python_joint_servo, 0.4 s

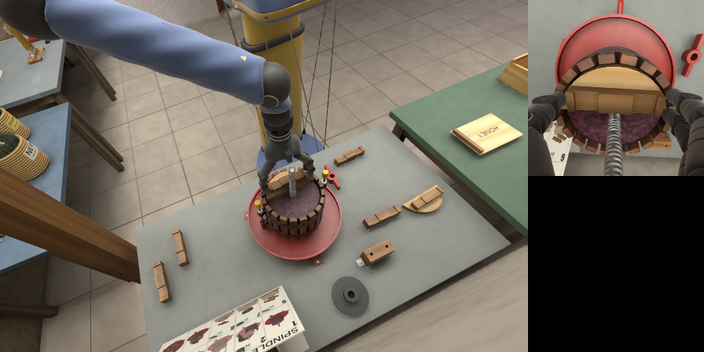R joints 88 60 -118 119 -60 -20 59, 601 -375 960, 11 0 -99, 8 100 0, 137, tips 0 -81 177, 15 79 179, -15 79 178. Torso joints 932. Base. Camera 993 -583 1631, -54 18 -82, 47 87 -11
arm.servo_j([1.530, 1.053, -2.054, 2.071, -1.055, -0.357, 1.028])
arm.gripper.move(0.137)
arm.move_thumb(0.000, -0.081, 0.177)
arm.move_index(0.015, 0.079, 0.179)
arm.move_middle(-0.015, 0.079, 0.178)
torso.move(0.932)
base.move(0.000, 0.000, 0.000)

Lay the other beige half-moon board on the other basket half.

arm.servo_j([1.550, 1.060, -2.042, 2.090, -1.084, -0.343, 1.045])
arm.gripper.move(0.146)
arm.move_thumb(0.000, -0.085, 0.177)
arm.move_index(0.015, 0.083, 0.179)
arm.move_middle(-0.015, 0.083, 0.178)
